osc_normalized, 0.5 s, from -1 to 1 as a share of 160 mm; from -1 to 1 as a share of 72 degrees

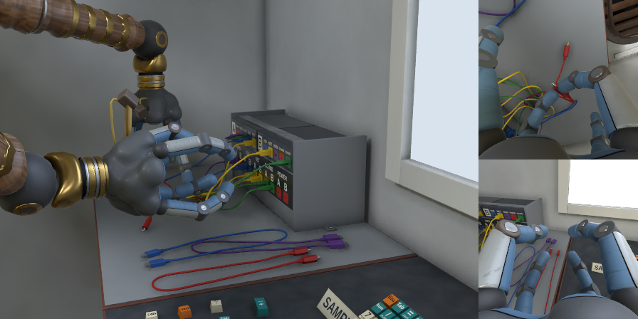R 640 -303 1012, 96 25 -9, 12 -70 -70, 55, tips 0 -37 179, 37 0 179, 0 37 179, -37 0 179. L 589 52 932, 0 0 -100, -90 -43 1, 5, tips 0 13 162, 117 0 176, 0 -12 162, -117 0 176. Base. Camera 460 -1056 1209, 27 93 -23, 96 -29 -3

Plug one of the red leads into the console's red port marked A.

[-0.054, 0.105, -0.013, -0.001, 0.002, 0.035, 0.43, 0.000, 0.000, 0.000, 0.000, 0.000, 0.000, 0.000, 0.000, 0.000, 0.000, 0.000, 0.000, 0.025, 0.173, 0.131, 0.005, -0.001, 0.507, 1.00, 0.000, 0.000, 0.000, -0.008, 0.000, 0.004, 0.000, 0.000, 0.000, 0.010, 0.000, 0.001, 0.000, 0.000, 0.000]
